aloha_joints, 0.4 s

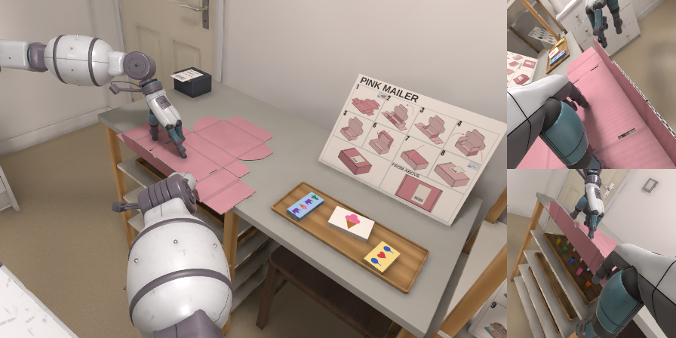R joints 40 64 -42 134 28 -42 31, 530 -164 18, 19 14 -97, 78 58 23, 50, tips 22 10 153, 22 107 155, 9 54 93. L joints 85 44 -69 97 90 -59 -49, 700 94 19, 8 0 -100, -1 100 0, 81, tips 22 12 151, 22 -126 153, 9 -54 93. Torso joints 418. Base. Camera 135 -665 641, 64 47 -60, 64 -76 9
[1.475, 0.766, -1.201, 1.688, 1.566, -1.036, -0.855, 0.68, 0.022, 0.012, 0.151, 0.022, -0.126, 0.153, 0.009, -0.054, 0.093, 0.703, 1.123, -0.740, 2.341, 0.493, -0.740, 0.547, 0.42, 0.022, 0.010, 0.153, 0.022, 0.107, 0.155, 0.009, 0.054, 0.093, 0.418, 0.000, 0.000, 0.000]

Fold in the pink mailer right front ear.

[1.473, 0.757, -1.218, 1.670, 1.547, -1.043, -0.860, 0.56, 0.022, 0.008, 0.152, 0.025, -0.112, 0.157, 0.009, -0.054, 0.093, 0.906, 1.091, -0.832, 2.193, 0.776, -0.701, 0.295, 0.42, 0.022, 0.010, 0.153, 0.022, 0.106, 0.154, 0.009, 0.054, 0.092, 0.418, 0.000, 0.000, 0.000]
